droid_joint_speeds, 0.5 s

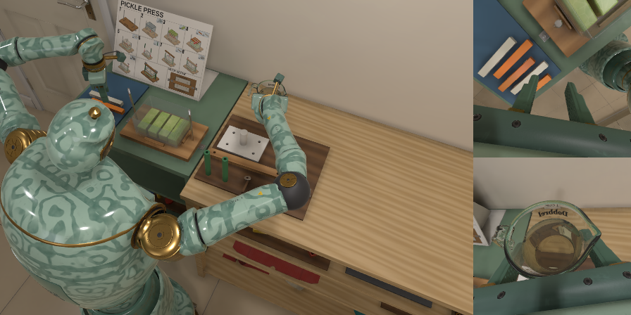R joints 120 43 -110 92 -115 39 26, 699 -176 205, 73 36 -58, 44 -90 0, 85. L joints 142 66 -116 119 -108 114 -33, 415 313 183, -1 0 -100, -71 -70 1, 42. Torso joints 260. Base. Camera -149 -571 1123, 51 31 -81, 55 -84 2

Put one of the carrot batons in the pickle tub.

[0.00, 0.00, 0.00, 0.00, 0.00, 0.00, 0.00, 0.32, 0.18, 0.69, -0.27, 0.19, -0.53, 0.29, -1.58, 0.62, 0.000, 0.000, 0.000, 0.000]
